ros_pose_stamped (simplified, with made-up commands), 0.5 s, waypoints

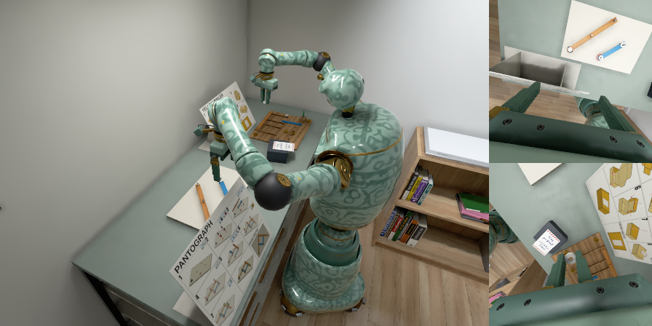R 503 -245 316, 0 0 -100, 96 -28 0, 20. L 417 341 345, 0 0 -100, 0 -100 0, 110. Base. Camera 62 960 937, 32 -71 -63, -91 -42 1
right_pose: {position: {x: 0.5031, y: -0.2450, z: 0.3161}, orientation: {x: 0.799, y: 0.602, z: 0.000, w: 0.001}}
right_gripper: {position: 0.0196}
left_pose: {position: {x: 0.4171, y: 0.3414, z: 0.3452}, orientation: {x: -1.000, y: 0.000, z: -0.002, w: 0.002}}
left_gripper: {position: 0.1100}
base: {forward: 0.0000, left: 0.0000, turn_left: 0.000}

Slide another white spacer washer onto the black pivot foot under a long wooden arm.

right_pose: {position: {x: 0.5031, y: -0.2437, z: 0.3164}, orientation: {x: 0.799, y: 0.602, z: -0.001, w: 0.002}}
right_gripper: {position: 0.0000}
left_pose: {position: {x: 0.4171, y: 0.3423, z: 0.3449}, orientation: {x: -1.000, y: 0.000, z: 0.000, w: 0.000}}
base: {forward: -0.0011, left: 0.1117, turn_left: -0.003}
